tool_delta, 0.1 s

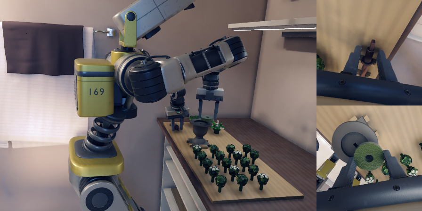R 233 318 1126, 0 100 -1, 98 -1 -19, 54. L 122 442 1306, 8 95 30, -97 14 -17, 32. Base. Camera 1255, 1 25 97, 100 -6 0

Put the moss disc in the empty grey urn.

R516479509500500514497 L500500500 B500500500
